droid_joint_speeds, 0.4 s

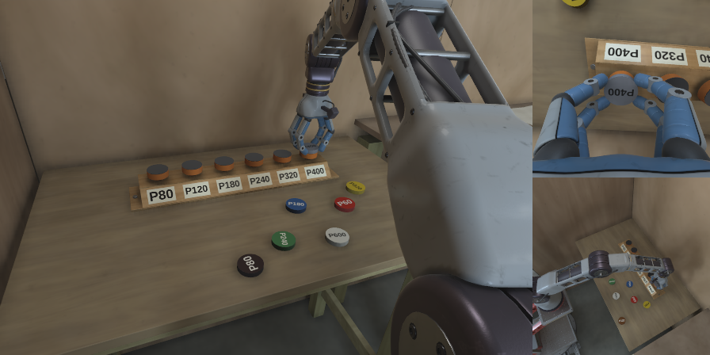R joints 20 57 59 0 64 -115, 959 -248 79, 0 0 -100, -9 100 0, 35, tips 20 -25 146, 18 26 146, -18 25 146, -18 -25 145. Torso joints 439. Camera 223 207 465, 79 -35 -50, -38 -92 6

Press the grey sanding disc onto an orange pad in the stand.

[0.00, -0.02, -0.01, 0.00, 0.02, 0.00, 0.51, -0.002, -0.039, 0.002, 0.000, 0.039, 0.003, 0.000, 0.041, 0.002, 0.000, -0.039, 0.003, 0.000]
